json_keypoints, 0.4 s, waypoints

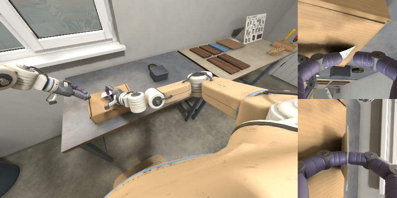R 525 1 137, 81 45 -38, 43 -1 90, 0, tips 0 -7 129, 0 6 130. L 565 93 140, 19 -54 -82, 94 34 -1, 13, tips 0 15 130, 0 -14 131. Base. Head -27 50. Camera 97 -34 537, 57 -29 -77, -45 -89 0
{"right": {"points": [427.4, -52.3, 182.4, 520.6, 1.2, 127.9, 529.1, 1.0, 146.0], "thumb": [0.0, -6.6, 128.6], "index": [0.0, 5.8, 129.8]}, "left": {"points": [542.7, 157.8, 238.0, 581.0, 98.2, 139.7, 550.0, 87.0, 140.0], "thumb": [0.0, 15.4, 130.0], "index": [0.0, -14.2, 130.7]}, "base": [0.0, 0.0, 0.000], "head": [-0.469, 0.872]}

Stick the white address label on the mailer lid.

{"right": {"points": [442.8, -54.4, 185.2, 512.2, -0.3, 103.0, 526.3, -0.5, 117.2], "thumb": [0.0, -2.6, 126.1], "index": [0.0, -2.3, 124.1]}, "left": {"points": [553.8, 92.1, 215.6, 592.6, 33.3, 117.1, 561.5, 22.0, 117.2], "thumb": [0.0, 15.7, 129.8], "index": [0.0, -13.7, 130.3]}}
